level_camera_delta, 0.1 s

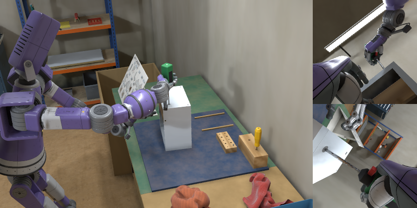R 47 766 1595, 76 8 65, -65 5 76, 0, tips 15 45 120, 21 58 121, 4 48 122, -12 57 120. L -74 933 1614, 97 0 23, 0 100 0, 36, tips 15 -21 124, 21 -72 125, 4 -72 125, -12 -73 122. Base. Camera 1999, -3 49 87, 100 6 0

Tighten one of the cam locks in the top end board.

R501507499500501499500t508537475i500496499m501488494r500504501 L501499500500500500501t500500500i500501500m500501500r500500500 B500500500
